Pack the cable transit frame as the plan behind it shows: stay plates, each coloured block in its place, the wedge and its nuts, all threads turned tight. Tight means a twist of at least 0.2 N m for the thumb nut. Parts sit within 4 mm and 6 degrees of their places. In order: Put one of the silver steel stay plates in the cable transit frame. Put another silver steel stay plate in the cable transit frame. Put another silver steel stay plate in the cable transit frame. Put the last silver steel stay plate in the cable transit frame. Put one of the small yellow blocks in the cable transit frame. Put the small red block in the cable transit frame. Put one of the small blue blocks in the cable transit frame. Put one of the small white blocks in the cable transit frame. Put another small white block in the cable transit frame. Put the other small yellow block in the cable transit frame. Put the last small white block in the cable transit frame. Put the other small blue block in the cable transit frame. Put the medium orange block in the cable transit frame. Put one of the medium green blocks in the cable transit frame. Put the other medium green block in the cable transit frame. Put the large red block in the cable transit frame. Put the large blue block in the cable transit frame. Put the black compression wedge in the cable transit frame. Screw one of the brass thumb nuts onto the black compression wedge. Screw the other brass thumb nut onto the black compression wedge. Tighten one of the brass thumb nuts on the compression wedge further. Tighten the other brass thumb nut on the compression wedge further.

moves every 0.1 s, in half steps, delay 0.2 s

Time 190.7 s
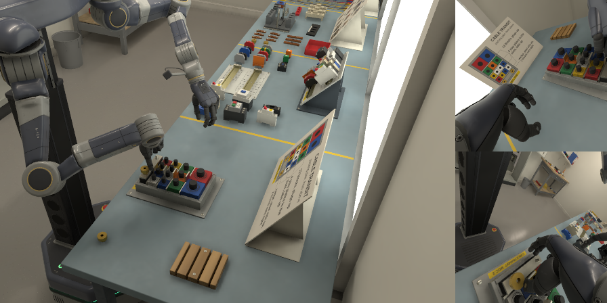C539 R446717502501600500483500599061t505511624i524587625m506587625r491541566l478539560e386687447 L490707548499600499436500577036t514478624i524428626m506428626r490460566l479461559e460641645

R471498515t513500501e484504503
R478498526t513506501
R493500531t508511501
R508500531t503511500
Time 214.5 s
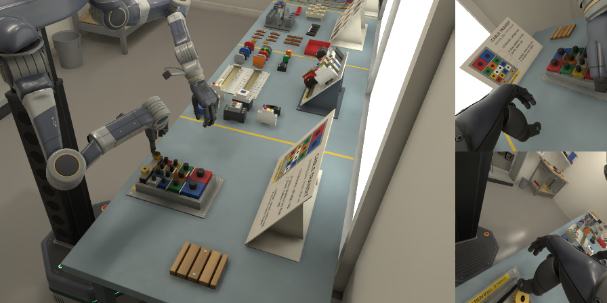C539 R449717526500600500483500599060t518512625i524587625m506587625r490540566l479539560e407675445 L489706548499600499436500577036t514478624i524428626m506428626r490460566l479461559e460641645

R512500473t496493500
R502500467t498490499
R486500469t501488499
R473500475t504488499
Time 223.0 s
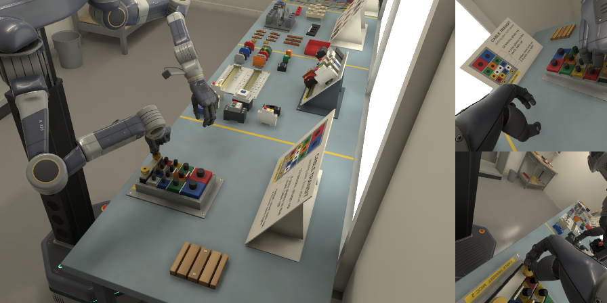C539 R450715513500600501498499600000t515555618i524552624m507560624r491540559l479539554e396676439 L489706548500600499436500577036t514478624i524428626m506428626r490460566l479461559e460641645

Rt501494503m500499500l500501499
Rt501495503i499498500m500498500r500500498
Rt501493504i499500500m500499500
R499502497500492500500t501490504i500502500m500501500
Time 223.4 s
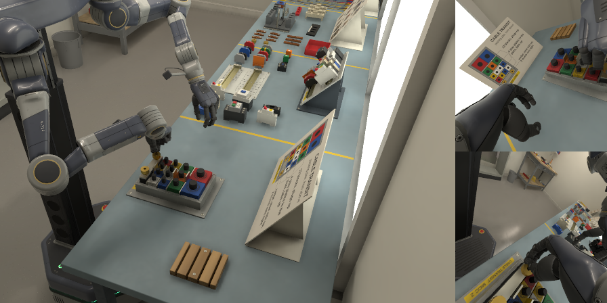C539 R451715513500600501498499600000t514554619i524553624m506560624r490540564l478540557e396676439 L489706548499600499436500577036t514478624i524428626m506428626r490460566l479461559e460641645

R501500496498478499500t501480505i501509501m500505501r500500502l501500501
R503496497498472499500t501472505i501514501m500509501l500500502
R501496496498470499500t501472505i501515501m500508501l500499502
R499498496498470499500t500477502i499509500r500500502
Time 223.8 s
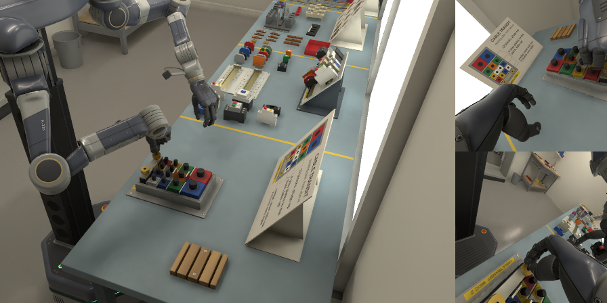C539 R451714513500600501485499599007t515541622i524561625m506565625r490540564l479540558e400674439 L489706548499600499436500577036t514478624i524428626m506428626r490460566l479461559e460641645

R499496496498474499500t500483501m500502500
R499494497500482500500t500496500
Rt500502500
Rt500505500
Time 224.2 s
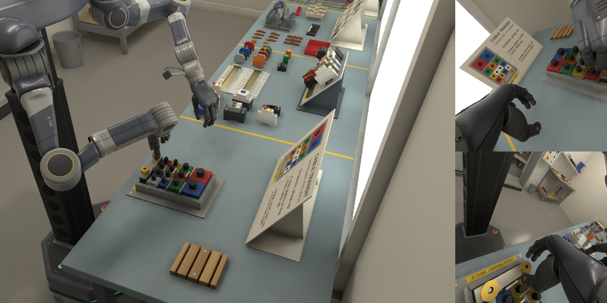C539 R452713512500600500467500595037t515518624i523570625m506570626r490540566l478539559e405671441 L489706548499600499436500577036t514478624i524428626m506428626r490460566l479461559e460641645

hold
hold
R498510499
R498518499e500500500
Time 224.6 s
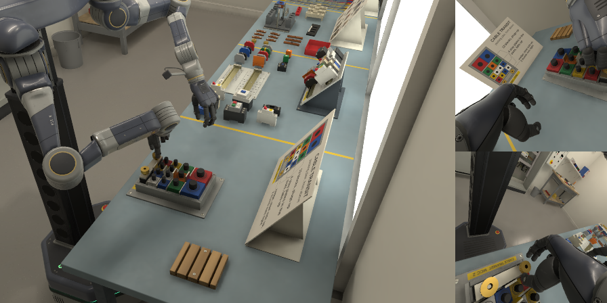C539 R452714512500600500467500594032t515523624i523570625m506570626r490540566l478539559e406671441 L489706548499600499436500577036t514478624i524428626m506428626r490460566l479461559e460641645

R497522501
R498520499
R498512499
hold
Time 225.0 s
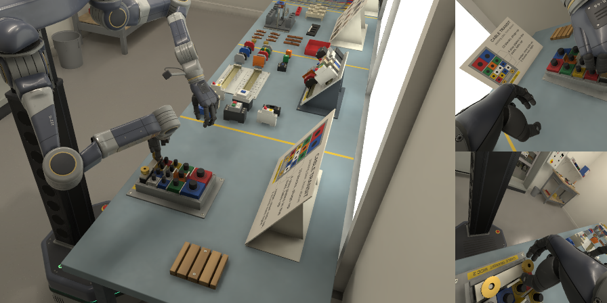C539 R452718512500600500467500594032t515523624i523570625m506570626r490540566l478539559e405672441 L489706548499600499436500577036t514478624i524428626m506428626r490460566l479461559e460641645

hold
Rt500504500i500496500m500495500
Rt500505500i500495500m500494500
Rt500505500i500495500m500494500
Rt500505500i500495500m500494500
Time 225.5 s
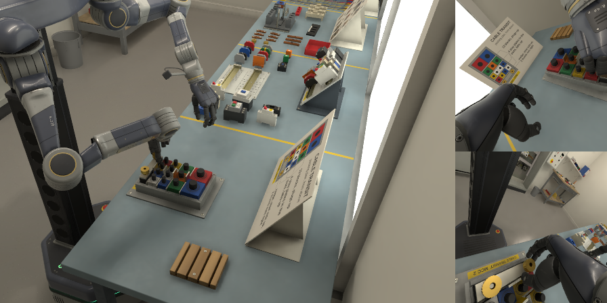C539 R452718512500600500467500594026t515526624i523567625m506566626r490540566l478539559e405672441 L489706548499600499436500577036t514478624i524428626m506428626r490460566l479461559e460641645

Rt500499500i500495500m500497500
Rt500507498i500497499m500496498
Rt502523492i499490496m499489494r500500498l501501498
Rt504537484i497484493m499483491r500500497
R498500499500506500500t505540480i497481492m499481490l501501497
R497498501500536500500t506539481m499481491r500500497
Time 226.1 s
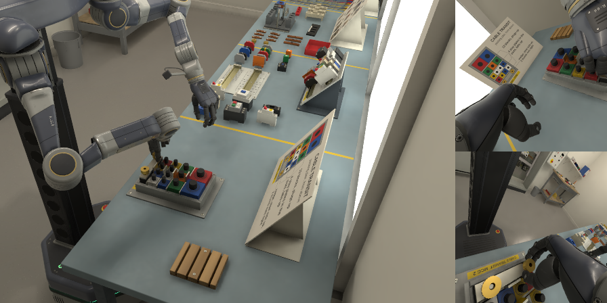C539 R452718512500600500467500594019t515529624i524563625m506563625r490540565l479539558e405672441 L489706548499600499436500577036t514478624i524428626m506428626r490460566l479461559e460641645

R497498501500568500500r500500497l500500498
R497500501500586500500m500480490r500500497l500500498e421532490
R497500501500590500500r500500497l500500498
R497498501501580498500
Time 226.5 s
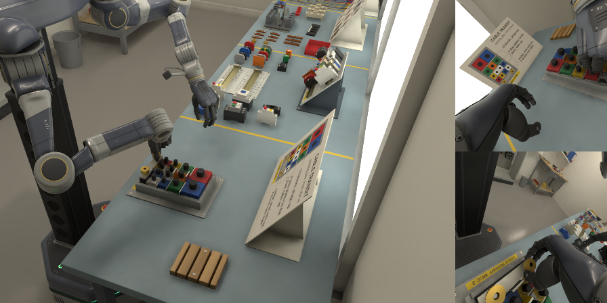C539 R452718512500600500501500600016t511531623i525562625m504562625r490540561l479540555e393677439 L489706548499600499436500577036t514478624i524428626m506428626r490460566l479461559e460642645

R496498501500564500500t513538482m495479490r500501497l500501498
R496498501500536500500t517538481l500501498
R496496499498512499500
R498498499t521538481r499501498l500501499
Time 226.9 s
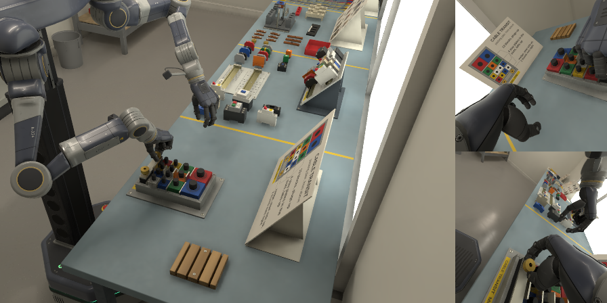C539 R452718512500600500552500585015t505532622i525560624m508563625r491541558l479541553e381683442 L489706548499600499436500577036t514478624i524428626m506428626r490460566l479461559e460642645

hold
Ri495481492m500481490r499501499l500501499
hold
Rt514530488i496485494m501486493r500501500
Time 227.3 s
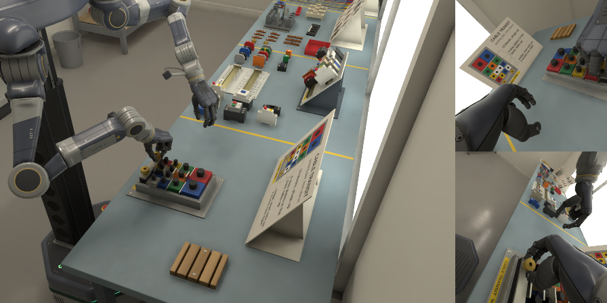C539 R452718512500600500553500585015t509531623i525562624m505561625r490542556l478542551e381683442 L489706548499600499436500577036t514478624i524428626m506428626r490460566l479461559e460641645

R497496501500502500500t505511497i499494498m501495498
Rt499500500i501500500m501501500r500499500
Rt499498500i501502500m500502500r500499500l500500501
R496496501t500497500i500503500m500503500
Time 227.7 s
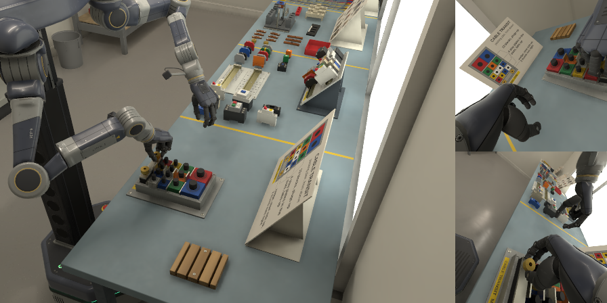C539 R452718512500600500554500584017t509530623i525563625m505562625r490543556l478542551e381683442 L489706548499600499436500577036t514478624i524428626m506428626r490460566l479461559e460642645

R496494501t501497500i500504500m500503500
Rt504494500i499506500m501506500r500500503l500499501
R500498500t505495501i499504501m501506500r500499504l501497503
R500496500t504497501m501504500r500499507l501499503
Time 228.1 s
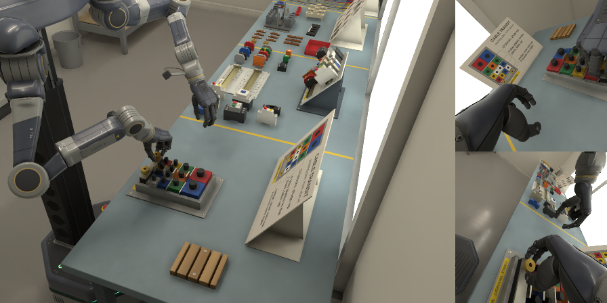C539 R452717512500600500554500584025t509527623i526566625m505566625r490541556l478542552e381683442 L489706548499600499436500577036t514478624i524428626m506428626r490460566l479461559e460642645

R498486499t503500500i499501500m501501500r500499506l501499505
R496478499500498500500t502501500
R494478493500490500500r500500502l500499504
R492482486500480500500r500500502
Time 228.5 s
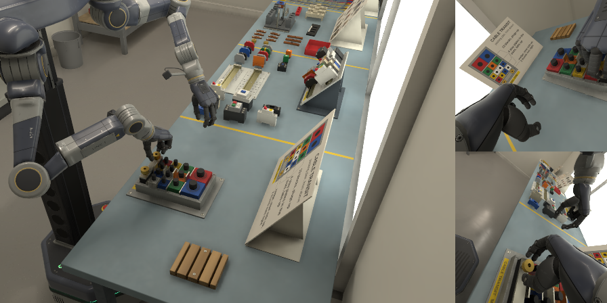C539 R452715512500600500554500584032t514523624i524570625m506571625r490540564l479540556e382682441 L489706548499600499436500577036t514478624i524428626m506428626r490460566l479461559e460642645

R490490479500472500500
R490498475500468500500
R491500473500466500500l501500500
R488500474500464500500
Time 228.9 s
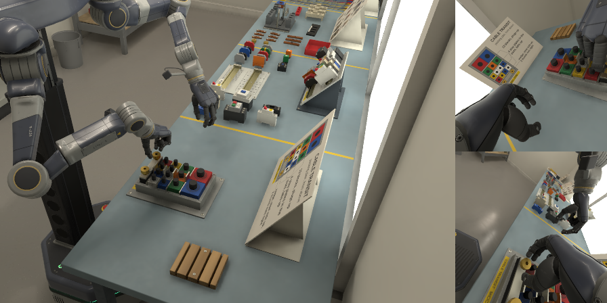C539 R450712509500600500539500592032t515523624i524570625m506571625r490540566l478539559e384679438 L489706548499600499436500577036t514478624i524428626m506428626r490460566l479461559e460642645

R487498476500464500500
R488498474500464500500e516478487
R488500474500464500500e517476487
R490500475500464500500
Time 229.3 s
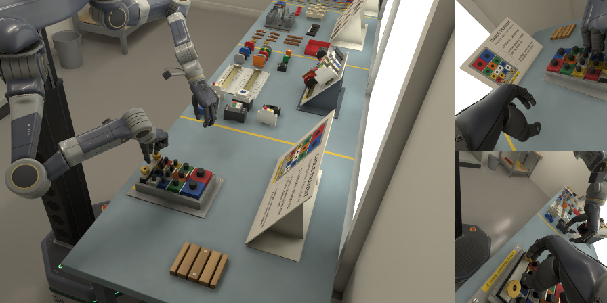C539 R448712502500600500509500600032t515523624i524570625m506570625r490540566l479539559e386674435 L489706548499600499436500577036t514478624i524428626m506428626r490460566l479461559e460642645

R490500475500464500500
R488500474500466500500
R487500476499466502500
R489504479499468502500
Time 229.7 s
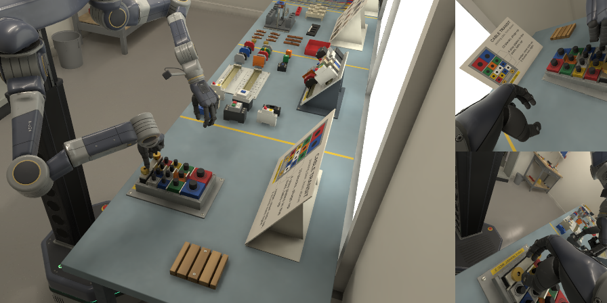C539 R446713497501600500486500599032t515523624i524570625m506570625r490540566l479539559e389671433 L489706548499600499436500577036t514478624i524428626m506428626r490460566l479461559e460641645

R492522486500480500500
R496536494498492499500
R496526499
hold
